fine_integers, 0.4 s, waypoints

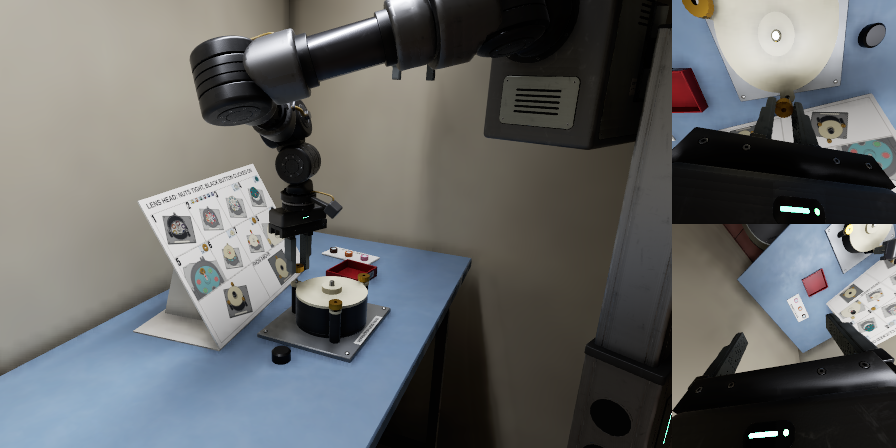R 456 -21 489, 0 0 -100, 0 100 0, 110. L 416 345 114, 1 0 -100, -3 100 0, 23. Base. Camera -319 884 479, 72 -63 -29, -65 -76 2
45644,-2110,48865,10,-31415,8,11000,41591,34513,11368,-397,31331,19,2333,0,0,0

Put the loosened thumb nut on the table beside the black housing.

45631,-2201,48877,22,-31417,-7,11000,43945,29424,9493,11676,29125,18,21,-4,-1,-4
